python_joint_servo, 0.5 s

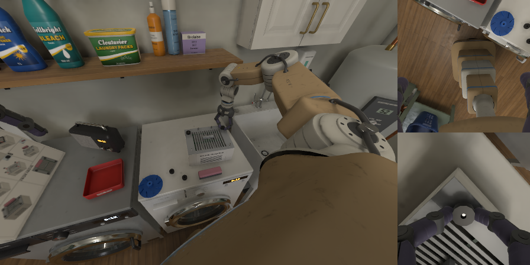R joints 101 59 -127 64 -66 16 -94, 384 -570 128, 1 0 -100, -98 -18 -1, 19, tips 0 -18 145, 0 17 146. L joints 156 -10 -147 73 -32 80 -88, 398 95 486, 0 0 -100, 0 -100 0, 126, tips 0 75 146, 0 -74 147. Torso joints 623. Base. Head -45 44. Camera 74 -62 646, 51 -51 -70, -71 -71 0
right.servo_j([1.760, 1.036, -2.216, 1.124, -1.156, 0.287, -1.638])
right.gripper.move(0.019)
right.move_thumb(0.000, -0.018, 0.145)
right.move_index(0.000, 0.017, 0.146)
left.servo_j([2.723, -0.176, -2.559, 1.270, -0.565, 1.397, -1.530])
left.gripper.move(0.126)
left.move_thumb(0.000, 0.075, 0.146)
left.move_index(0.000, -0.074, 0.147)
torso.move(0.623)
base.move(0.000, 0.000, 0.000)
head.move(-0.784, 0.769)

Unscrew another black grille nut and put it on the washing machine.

right.servo_j([1.773, 1.039, -2.222, 1.130, -1.161, 0.288, -2.607])
right.gripper.move(0.004)
right.move_thumb(0.000, -0.005, 0.140)
right.move_index(0.000, -0.004, 0.137)
left.servo_j([2.722, -0.175, -2.557, 1.274, -0.566, 1.393, -1.529])
